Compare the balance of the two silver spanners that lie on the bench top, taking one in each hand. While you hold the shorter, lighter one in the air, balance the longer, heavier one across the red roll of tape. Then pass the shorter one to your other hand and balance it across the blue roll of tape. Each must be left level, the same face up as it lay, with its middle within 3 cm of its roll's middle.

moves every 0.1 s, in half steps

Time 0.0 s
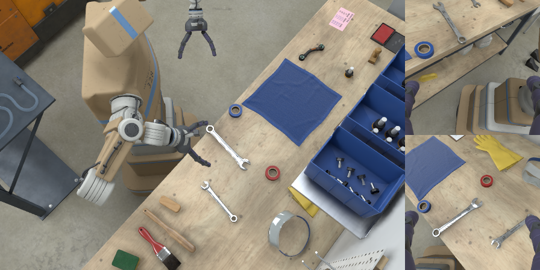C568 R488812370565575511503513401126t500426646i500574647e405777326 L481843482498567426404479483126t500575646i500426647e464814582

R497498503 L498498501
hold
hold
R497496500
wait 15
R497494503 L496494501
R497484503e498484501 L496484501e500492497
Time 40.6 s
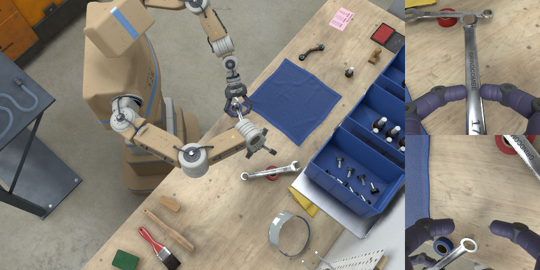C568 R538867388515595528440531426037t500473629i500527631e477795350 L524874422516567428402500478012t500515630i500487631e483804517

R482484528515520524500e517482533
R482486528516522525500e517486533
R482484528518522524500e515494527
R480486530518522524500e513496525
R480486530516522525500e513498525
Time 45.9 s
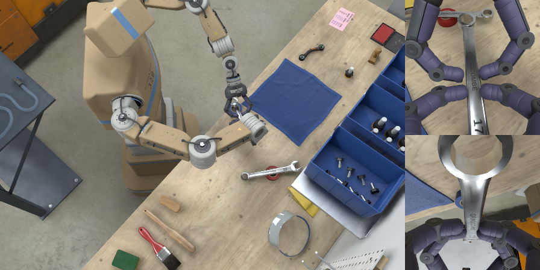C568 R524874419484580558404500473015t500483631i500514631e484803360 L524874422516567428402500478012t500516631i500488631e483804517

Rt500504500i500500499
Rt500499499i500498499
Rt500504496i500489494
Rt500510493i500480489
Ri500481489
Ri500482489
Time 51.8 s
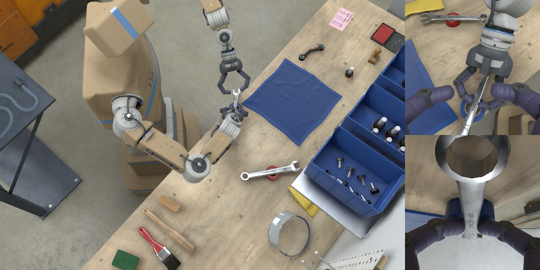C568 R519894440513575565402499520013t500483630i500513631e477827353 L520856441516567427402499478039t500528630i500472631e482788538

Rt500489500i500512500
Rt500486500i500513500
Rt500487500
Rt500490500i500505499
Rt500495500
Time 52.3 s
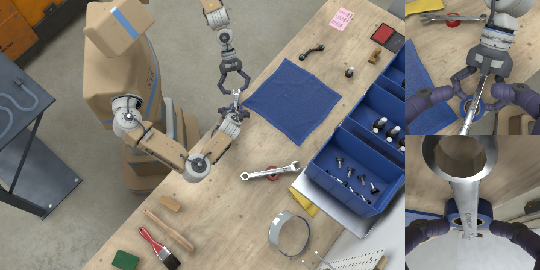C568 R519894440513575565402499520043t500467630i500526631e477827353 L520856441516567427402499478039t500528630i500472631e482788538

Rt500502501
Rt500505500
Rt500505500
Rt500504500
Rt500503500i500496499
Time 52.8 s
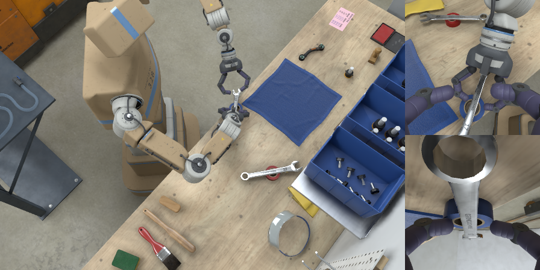C568 R519894440513575565402499520038t500472630i500527630e477827353 L520856441516567427402499478039t500528630i500472631e482788538

R498490501t500505498i500492497 L495494510
R498480501t500501500i500500501 L494490524
R497470503 L490486535
R497464503 L488482542
R496456493i500502500 L488480544
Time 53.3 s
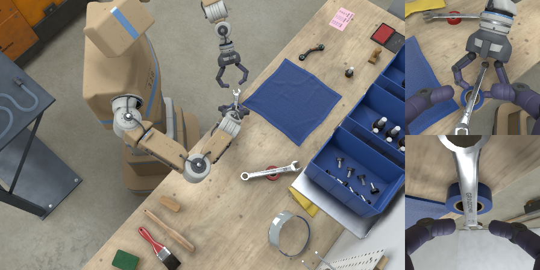C568 R519888440513575565402500520035t500474630i500526631e477825352 L518853449516567427402500478039t500528630i500472631e480786545

R493446480 L488482547
R490436464 L486480548
R487434451 L486480548
R487432441 L488480547
R485432439e469460461 L488482544
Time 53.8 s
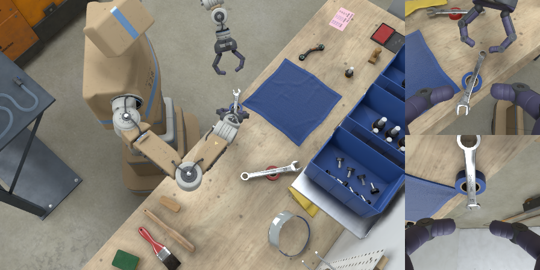C568 R517871427513574565402500520036t500473630i500526630e471816342 L515849462516567427402500478039t500528630i500472631e475782557

R486438444e472464466 L490482540
R488450455e477470475 L491484536
R490464469 L492488528
R495482488
L498498504
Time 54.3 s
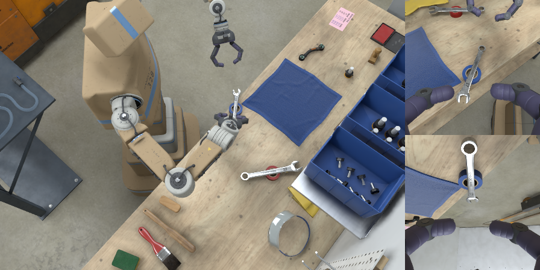C568 R515862418513574565402500520036t500473630i500526630e465809335 L513846468516567427402500478039t500528630i500472631e471780564

R498498501
hold
hold
hold
hold
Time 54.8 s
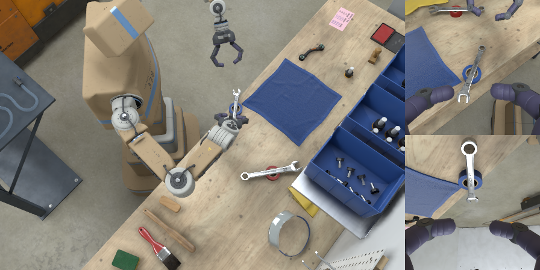C568 R515862418513575565402499520036t500473630i500526630e465809335 L514846468516567427402500478039t500528630i500472631e471780564

hold
hold
hold
hold
hold
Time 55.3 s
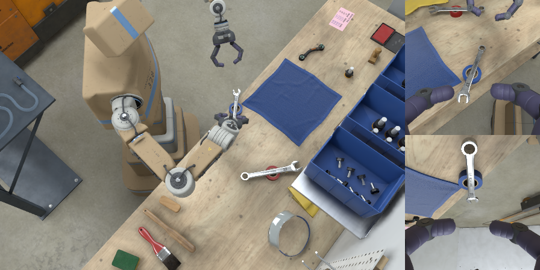C568 R515862418513575565402499520036t500473630i500526630e465809335 L514846468516567427402499478039t500528630i500472631e471780564

done
